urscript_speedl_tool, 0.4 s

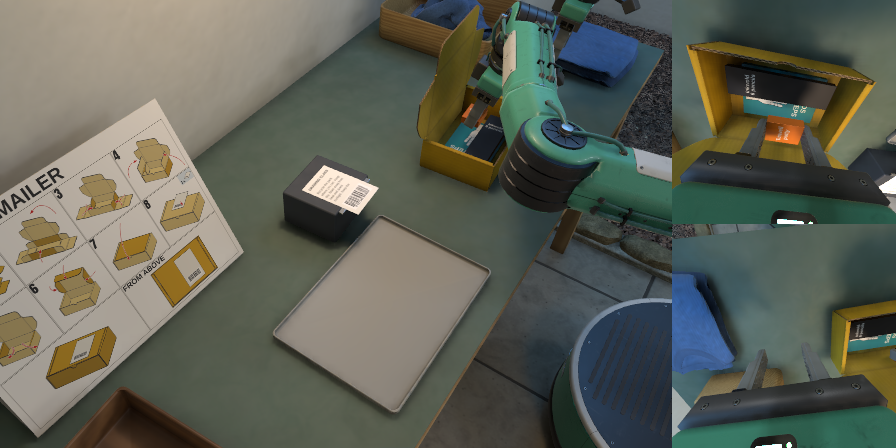R 477 697 1145, -12 99 6, -50 -1 -87, 50. L 287 742 976, -22 97 12, -51 -1 -86, 49. Base. Camera 838, 1 74 67, 100 -1 0

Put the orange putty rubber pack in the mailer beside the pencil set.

speedl(in_tool([0.000, 0.000, 0.000, 0.00, 0.00, 0.00]), a=5) # right
rq_move(138) # right
speedl(in_tool([-0.027, -0.024, 0.013, 0.00, 0.00, 0.00]), a=5) # left
rq_move(147) # left
set_base([0.000, 0.000, 0.000])
